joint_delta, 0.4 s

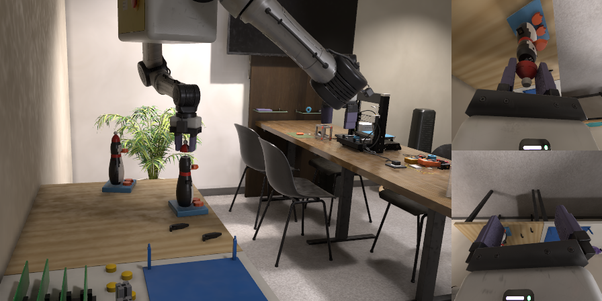R joints 46 20 -56 87 48 -100 51, 536 -104 1135, 0 0 -100, 0 -100 0, 94. L joints 19 49 -92 134 18 -84 -42, 138 177 1023, 0 0 -100, 75 -67 0, 36. Torso joints 653. Base. Camera -377 -1110 1323, 45 87 -22, 89 -45 4

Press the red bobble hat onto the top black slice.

R501500501501501498501500 L606492380506514519186464 T499 B500500500
